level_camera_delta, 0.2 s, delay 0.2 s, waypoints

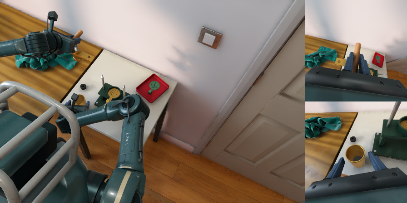R -247 1070 581, 3 63 78, 100 -2 -2, 73. L -233 776 700, 34 63 70, 90 -1 -43, 17. Base. Camera 1138, 7 87 49, 100 -9 0

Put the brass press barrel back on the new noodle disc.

R500512515500500500500 L500499500500500501485 B500500500
